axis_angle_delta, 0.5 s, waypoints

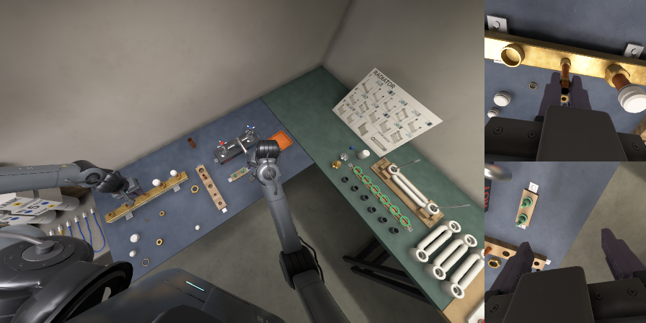R 462 33 231, 0 0 -100, 0 -100 0, 94. L 168 547 132, 0 0 -100, 81 -58 0, 15. Base. Head 22 69. Camera 212 21 945, 34 14 -93, 37 -93 0

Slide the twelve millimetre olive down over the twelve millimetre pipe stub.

right position: 0.0 0.0 0.0
left position: 0.0 0.0 -4.7; rotation: 0.89 -0.45 0.10 0.2; gripper: 0.0
base: 0.0 0.0 0.0
head: 0.1 0.0
